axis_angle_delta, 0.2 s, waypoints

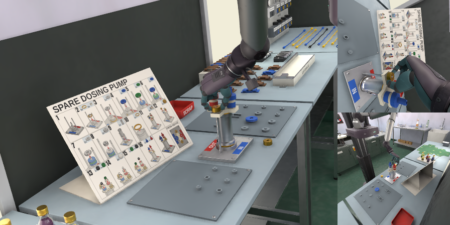R 489 51 967, 26 -45 -85, 86 51 -1, 13, tips 19 26 124, 16 63 124, 7 44 63, -10 42 57, -22 41 51. Base. Camera -12 1119 1369, 50 -80 -32, -86 -49 -13

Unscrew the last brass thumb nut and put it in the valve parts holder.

position: -0.5 0.2 -0.1; rotation: 0.07 0.04 1.00 22.8; gripper: 0.0; thumb: -0.4 1.2 -0.4; index: 0.1 -0.8 -0.2; middle: 0.0 0.0 0.0; ring: -0.1 0.0 0.0; little: 0.0 0.1 0.0
base: 0.0 0.0 0.0
